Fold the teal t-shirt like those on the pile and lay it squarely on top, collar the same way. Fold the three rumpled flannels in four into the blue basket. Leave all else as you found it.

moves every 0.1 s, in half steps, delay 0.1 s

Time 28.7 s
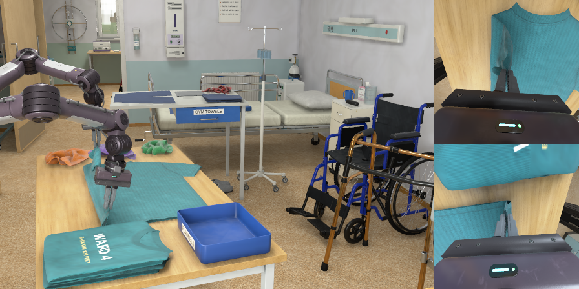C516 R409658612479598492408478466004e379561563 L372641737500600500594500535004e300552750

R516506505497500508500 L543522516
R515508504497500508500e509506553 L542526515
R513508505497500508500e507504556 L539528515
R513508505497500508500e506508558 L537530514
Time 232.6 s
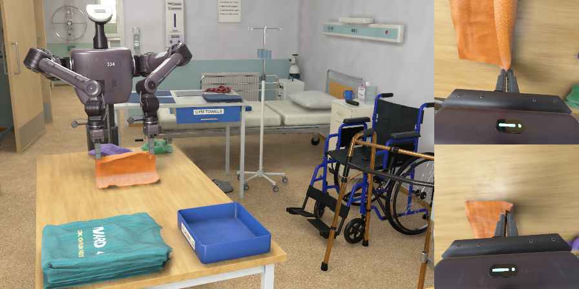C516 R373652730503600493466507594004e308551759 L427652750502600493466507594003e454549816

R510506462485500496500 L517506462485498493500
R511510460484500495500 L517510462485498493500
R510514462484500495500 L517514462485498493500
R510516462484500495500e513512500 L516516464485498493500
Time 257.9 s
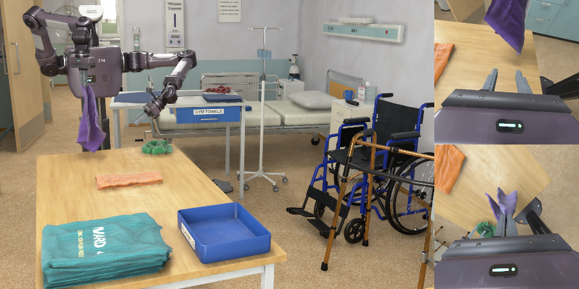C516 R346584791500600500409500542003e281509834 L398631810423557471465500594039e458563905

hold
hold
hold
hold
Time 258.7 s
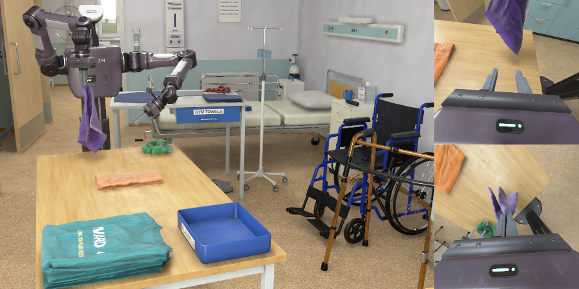C516 R346584791500600500409500542003e281509834 L398631810423557471465500594039e458563905

hold
hold
hold
hold
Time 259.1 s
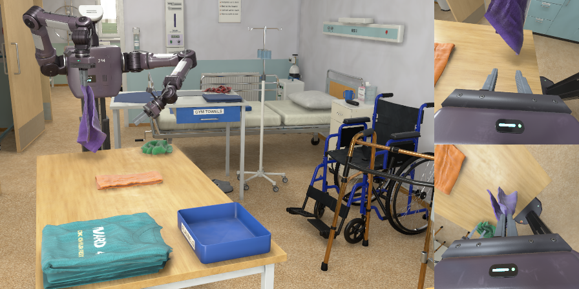C516 R346584791500600500409500542003e281509834 L398631810423557471465500594039e458563905

hold
hold
hold
hold
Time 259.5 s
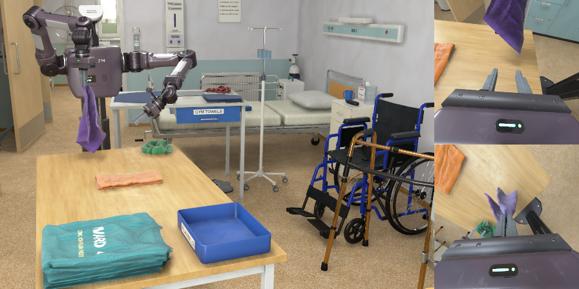C516 R346584791500600500409500542003e281509834 L398631810423557471465500594039e458563905

hold
hold
hold
hold
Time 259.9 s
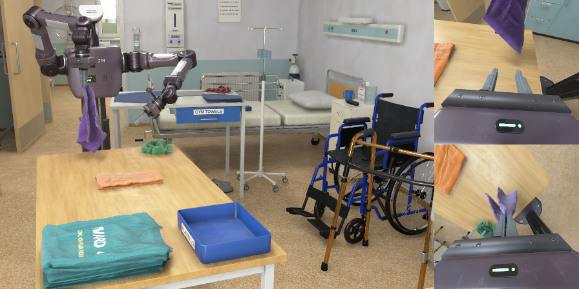C516 R346584791500600500409500542003e281509834 L398631810423557471465500594039e458563905

hold
hold
hold
hold
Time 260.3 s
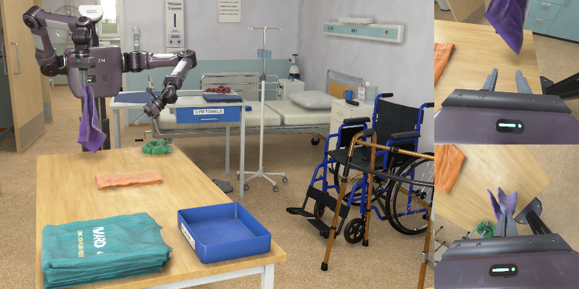C516 R346584791500600500409500542003e281509834 L398631810423557471465500594039e458563905

hold
hold
R497500500501490498500 L494496501
R498500499501482498500 L492494501499500502500
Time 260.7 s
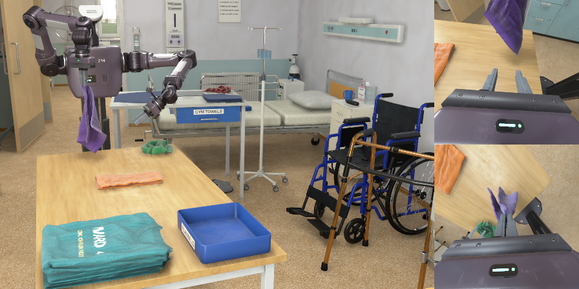C516 R346584791500600500409500542003e281509834 L398631810423557471465500594039e458563905

R500498497500474500500 L490492500498500503500
R501498496498466499500 L488492499499500504500
R502498494498462499500 L487492497499500504500
R501498493500462500500 L487492497499500504500
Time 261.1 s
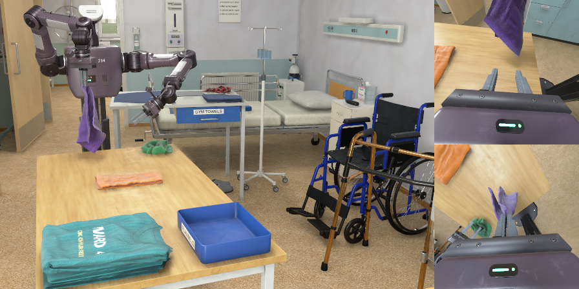C516 R347584790500600500403500524003e282508835 L396630809422555471465500594039e458564905

R501500493500462500500 L487492497496500505500
R501500496500462500500e514506495 L487492497496500505500
R501498496500462500500 L485492496499500504500
R502498494500462500500e515506494 L485492496499500504500
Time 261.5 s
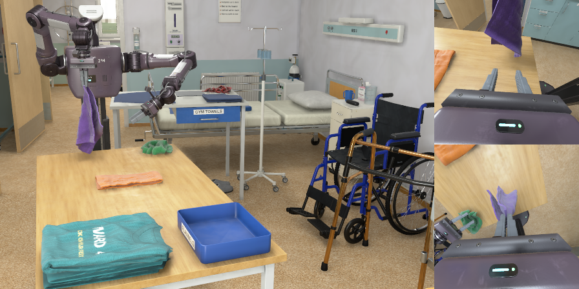C516 R348584788500600500400500495003e285508836 L394629808420552470465500594039e458565905

R502498494498462499500 L487492497498500503500
R501500496500462500500 L486492499498500503500
R499500494500462500500e515506497 L486490499499500504500
R501498496500462500500e513510490 L487490497498500506500
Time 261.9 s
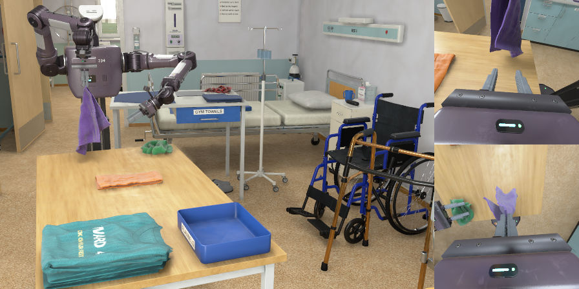C516 R349584786500600500406500466003e287508836 L391627807418549470465500594039e458565904

R502498494500462500500 L485492496
R502500494500462500500 L485492496498500503500
R501500496501462498500e514508495 L484492498499500504500
R501498496501462498500 L484492498499500504500
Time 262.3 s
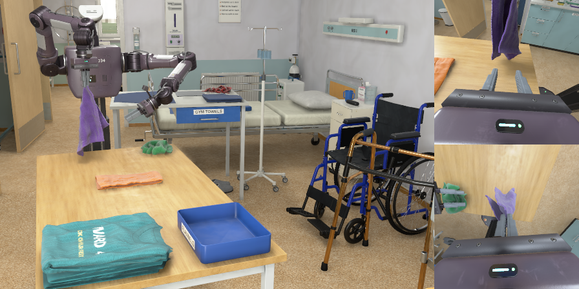C516 R350584785499600500420500440003e289508836 L389626806417546469465500594039e458566903

R499498494500462500500 L484490498498500503500
R501498493498462499500e515506494 L484490498498500503500
R502500494498462499500 L484492498499500504500
R501500496500462500500e517508495 L485492496499500504500
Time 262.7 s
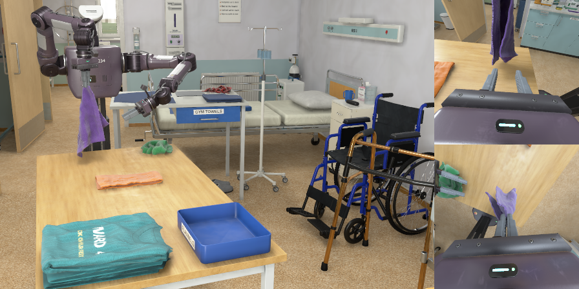C516 R351584783500600500440500420003e290509835 L386624805415543469465500594039e457567903

R501498496500462500500e516510492 L485492496498500503500
R501498496500462500500 L484492498498500503500
R501500496500462500500 L482492496499500504500
R501498496500464500500e515506497 L484492498499500504500
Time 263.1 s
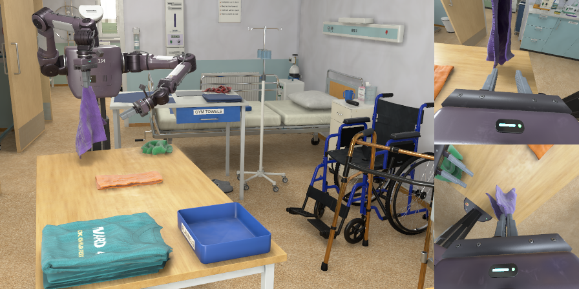C516 R352584782500600500466500406003e292510835 L383623804414540468465500594039e457568902

R501498496500470500500 L487492497
R500500497500476500500 L490494497499500502500
R498500499500486500500 L493496499
R497498500498494499500
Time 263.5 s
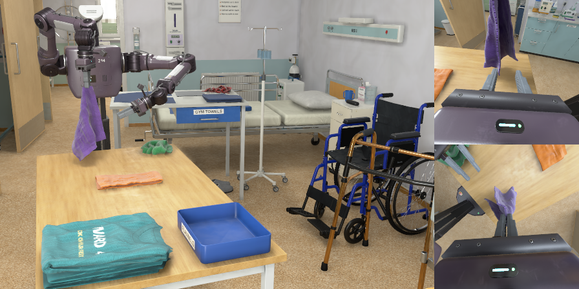C516 R353584780499600500489500401003e294510835 L381622803413538468465500594039e457569901

hold
hold
hold
hold
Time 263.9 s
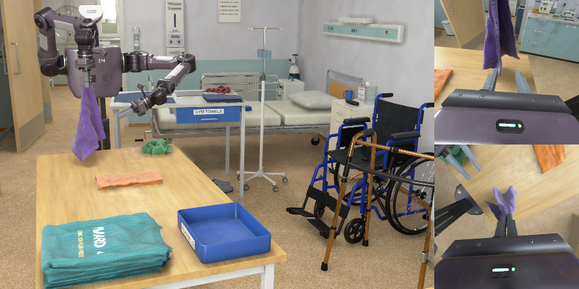C516 R353584780500600500491500400003e294510835 L380621803413538468465500594039e457569901

hold
hold
L498500503
hold
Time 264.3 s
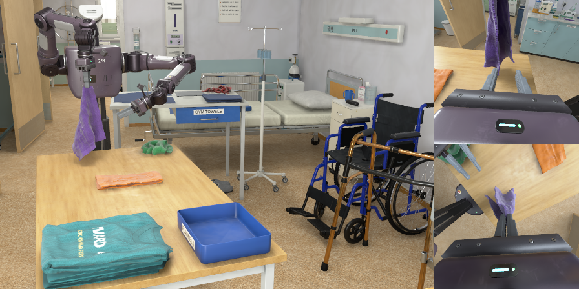C516 R353584780500600500491500400003e294510835 L381621803413538468465500594039e457569901

hold
hold
hold
hold
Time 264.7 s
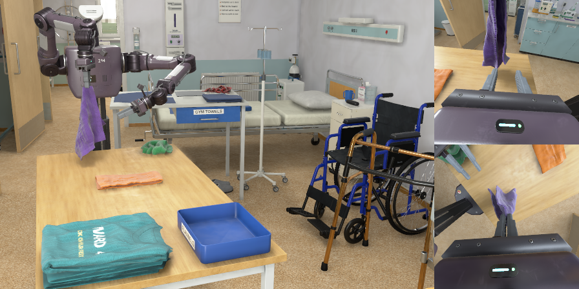C516 R353584780500600500491500400003e294510835 L381622803413538468465500594039e457569901

hold
hold
hold
hold
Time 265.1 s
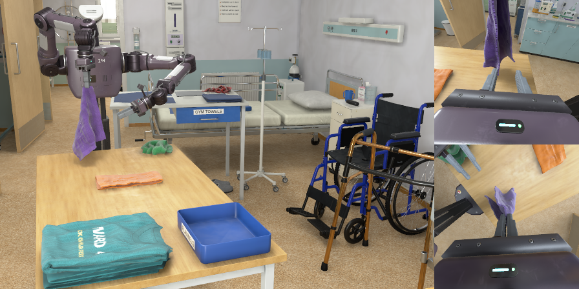C516 R353584780500600500491500400003e294510835 L381622803413538468465500594039e457569901

hold
hold
hold
hold
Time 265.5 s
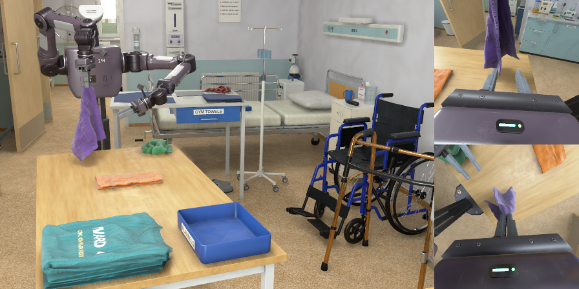C516 R353584780500600500491500400003e294510835 L381622803413538468465500594039e457569901

hold
hold
hold
hold
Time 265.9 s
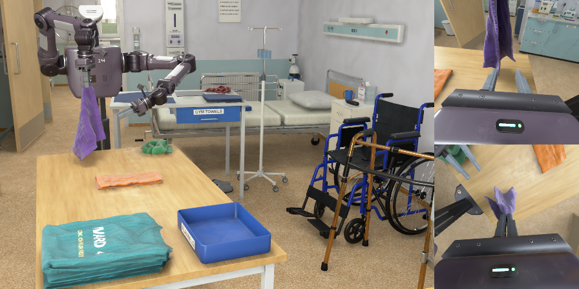C516 R353584780500600500491500400003e294510835 L381622803413538468465500594039e457569901

hold
hold
hold
hold
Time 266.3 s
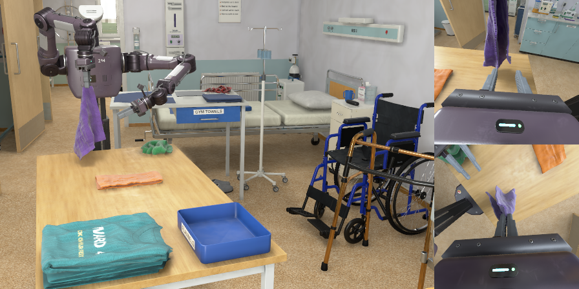C516 R353584780500600500491500400003e294510835 L381622803413538468465500594039e457569901

hold
hold
hold
hold
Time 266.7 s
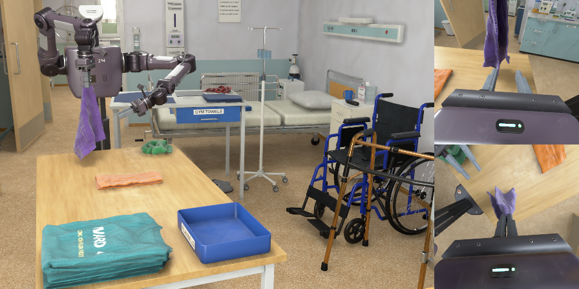C516 R353584780500600500491500400003e294510835 L381622803413538468465500594039e457569901

hold
hold
hold
hold
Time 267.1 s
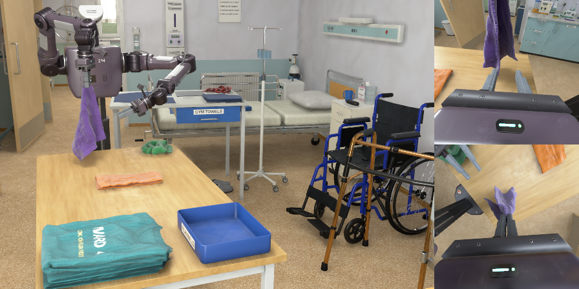C516 R353584780500600500491500400003e294510835 L381622803413538468465500594039e457569901

hold
hold
hold
hold
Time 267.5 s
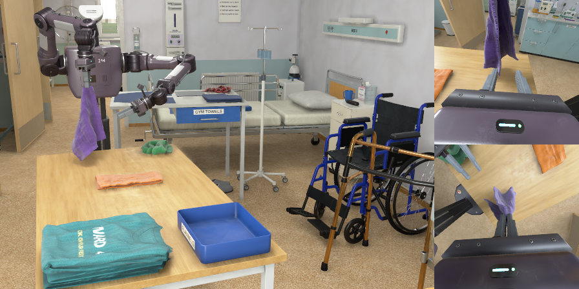C516 R353584780500600500491500400003e294510835 L381622803413538468465500594039e457569901

hold
hold
hold
hold
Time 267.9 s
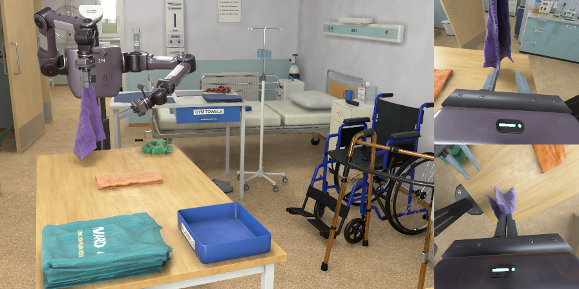C516 R353584780500600500491500400003e294510835 L381622803413538468465500594039e457569901

hold
hold
hold
hold
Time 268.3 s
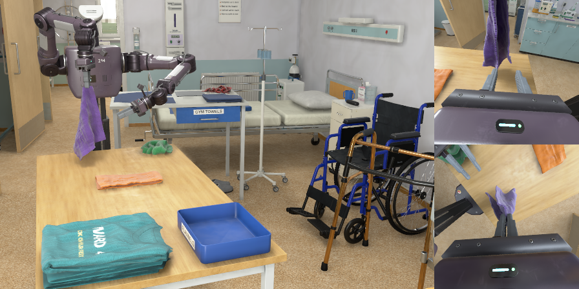C516 R353584780500600500491500400003e294510835 L381622803413538468465500594039e457569901

hold
hold
hold
hold
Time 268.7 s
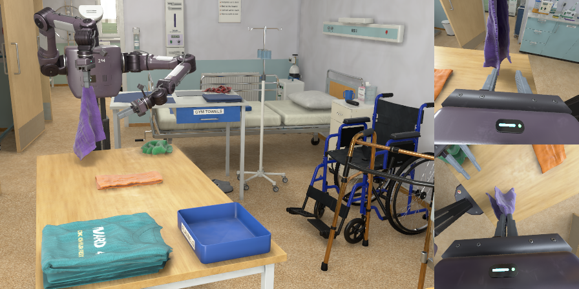C516 R353584780500600500491500400003e294510835 L381622803413538468465500594039e457569901

hold
hold
hold
hold
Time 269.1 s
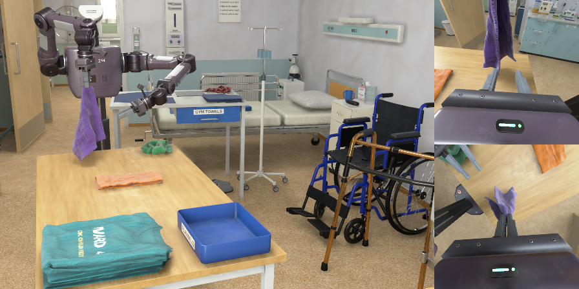C516 R353584780500600500491500400003e294510835 L381622803413538468465500594039e457569901

hold
hold
hold
hold
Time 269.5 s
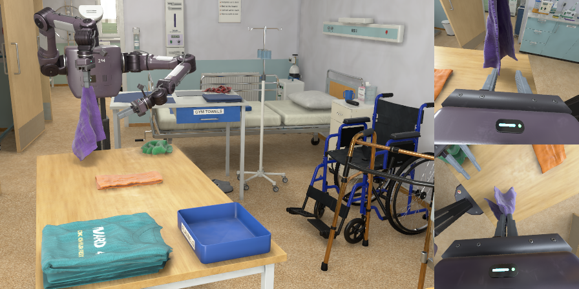C516 R353584780500600500491500400003e294510835 L381622803413538468465500594039e457569901

hold
hold
hold
hold
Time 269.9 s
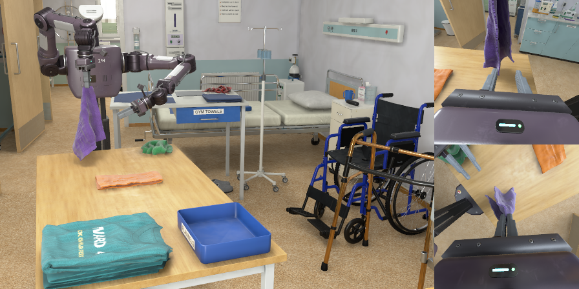C516 R353584780500600500491500400003e294510835 L381622803413538468465500594039e457569901

hold
hold
hold
hold
hold
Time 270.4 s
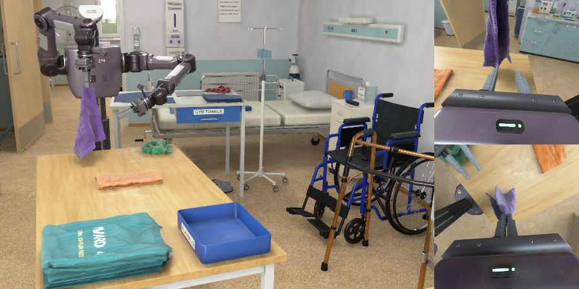C516 R353584780500600500491500400003e294510835 L381622803413538468465500594039e457569901

hold
hold
hold
hold
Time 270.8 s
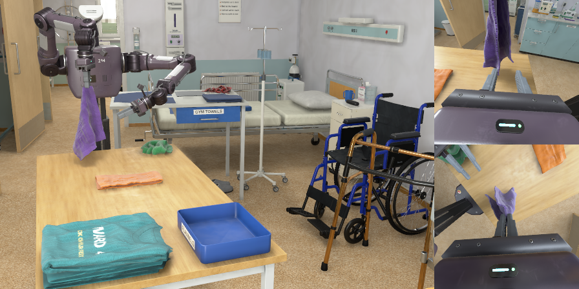C516 R353584780500600500491500400003e294510835 L381622803413538468465500594039e457569901

hold
hold
hold
hold
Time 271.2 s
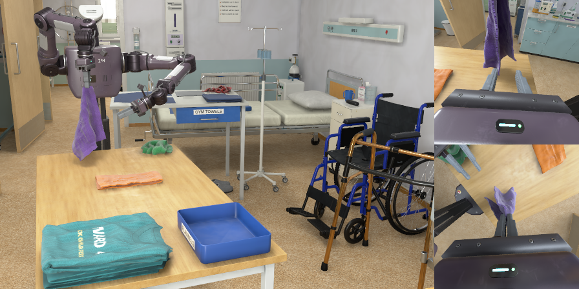C516 R353584780500600500491500400003e294510835 L381622803413538468465500594039e457569901

hold
hold
hold
hold
hold
